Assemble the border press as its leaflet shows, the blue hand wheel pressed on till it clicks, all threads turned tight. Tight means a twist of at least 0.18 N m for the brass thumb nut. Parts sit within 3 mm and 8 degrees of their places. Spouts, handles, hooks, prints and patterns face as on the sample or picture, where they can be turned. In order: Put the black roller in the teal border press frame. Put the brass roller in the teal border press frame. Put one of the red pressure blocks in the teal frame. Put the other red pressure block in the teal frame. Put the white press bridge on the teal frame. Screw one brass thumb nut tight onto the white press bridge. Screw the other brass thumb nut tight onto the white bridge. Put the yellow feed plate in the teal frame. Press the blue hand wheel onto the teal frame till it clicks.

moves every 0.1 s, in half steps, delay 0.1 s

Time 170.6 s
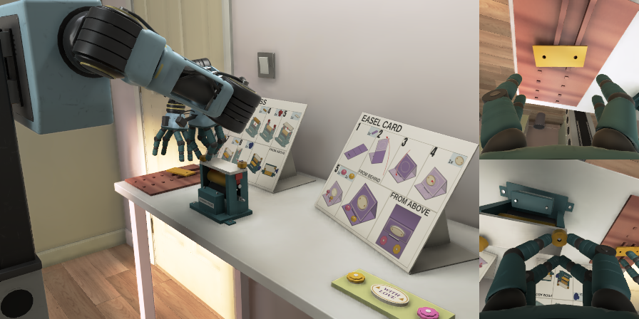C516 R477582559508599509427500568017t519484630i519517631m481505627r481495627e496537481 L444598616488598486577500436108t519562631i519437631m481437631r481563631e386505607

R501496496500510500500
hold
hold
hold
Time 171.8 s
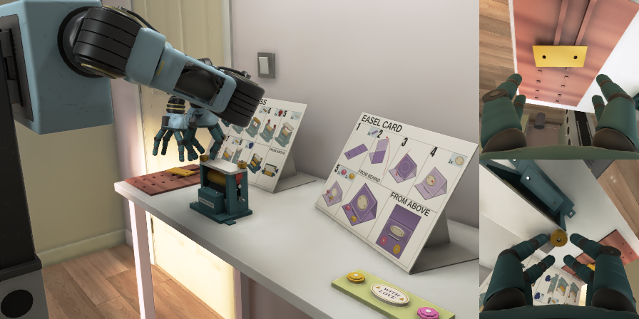C516 R474582561502599512400501509033t519475631i519524631m481516629r481484629e498534481 L444598616488598486577500436108t519562631i519437631m481437631r481563631e386505607

R481498490500362500500m500505501r500495501
R483498488500360500500t500501500m500503501r500497501
R486498485500360502500
R487498483500360502500
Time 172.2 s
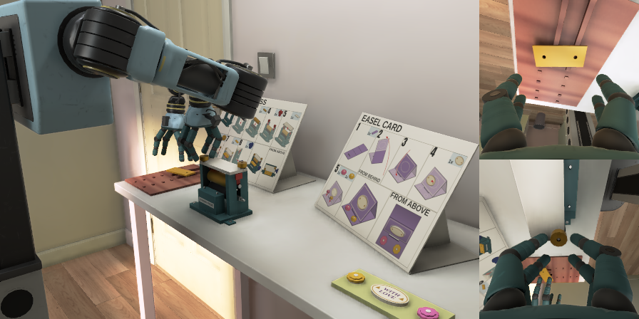C516 R471582559493599509424501435032t519476631i519524631m481523631r481477631e500531481 L444598616488598486577500436108t519562631i519437631m481437631r481563631e386505607

R491498480500362500500m500501500r500499500
R494500477500362500500
R498498476500360500500e498488509
R502498477500360502500
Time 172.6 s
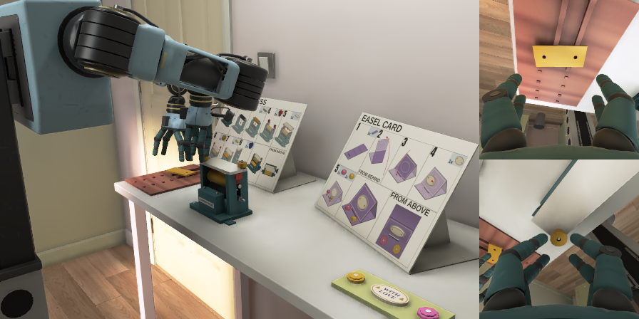C516 R470582556488599501494500400032t519476631i519524631m481524631r481476631e500527483 L444598616488598486577500436108t519562631i519437631m481437631r481563631e386505607

R505498478500360502500
R510498481500362500500
R512498483502362500500
R515498486500362500500t500507500i500494500m500494500r500505500
